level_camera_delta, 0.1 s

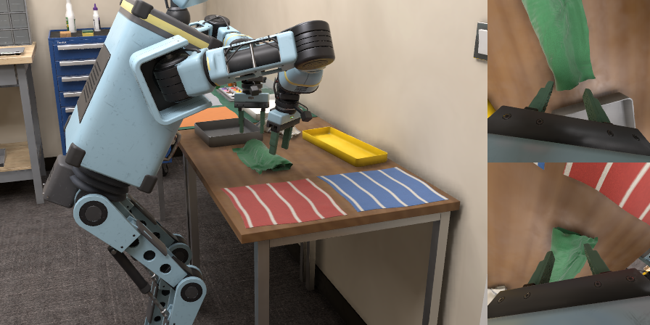R 99 532 1615, -15 98 10, -60 -1 -80, 57. L 20 532 1812, -2 99 -17, -99 1 15, 57. Base. Camera 1381, 0 34 94, 100 1 0

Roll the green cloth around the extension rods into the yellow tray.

R500501502500518500500 L501501498500482500500 B500500500
